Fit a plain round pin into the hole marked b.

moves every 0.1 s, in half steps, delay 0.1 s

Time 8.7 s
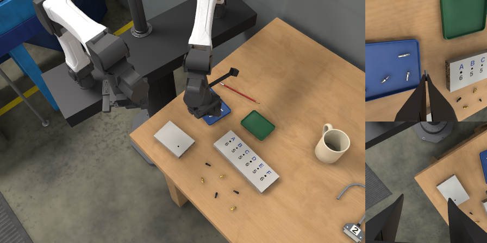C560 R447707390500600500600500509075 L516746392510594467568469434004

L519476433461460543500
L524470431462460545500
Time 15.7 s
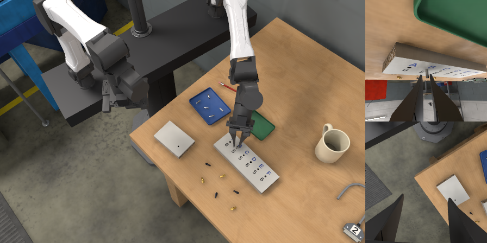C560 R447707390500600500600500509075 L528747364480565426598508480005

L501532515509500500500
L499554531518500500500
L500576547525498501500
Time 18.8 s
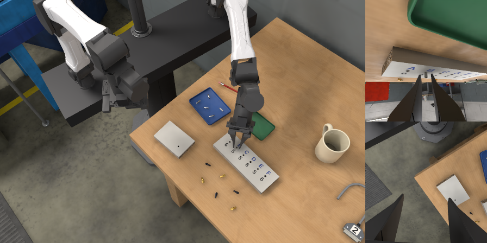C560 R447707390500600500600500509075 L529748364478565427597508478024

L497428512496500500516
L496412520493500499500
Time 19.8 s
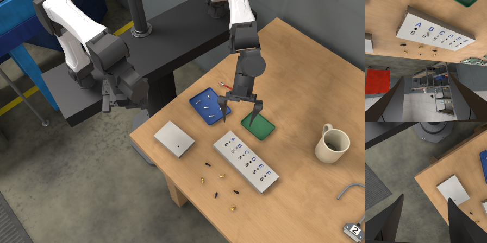C560 R447707390500600500600500509075 L528723373479561424597506478075

hold
hold
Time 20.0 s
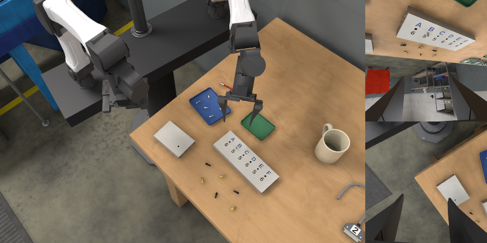C560 R447707390500600500600500509075 L528723373479561424597506478075

hold
hold
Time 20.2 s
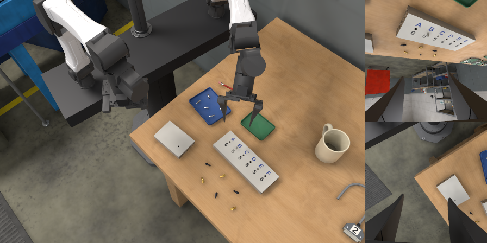C560 R447707390500600500600500509075 L528723373479561424597506478075

hold
hold
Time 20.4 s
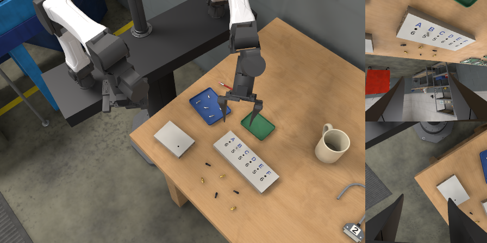C560 R447707390500600500600500509075 L528723373479561424597506478075

hold
hold
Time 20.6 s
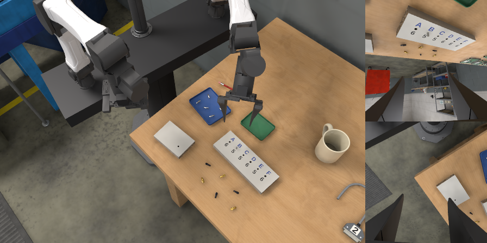C560 R447707390500600500600500509075 L528723373479561424597506478075

done
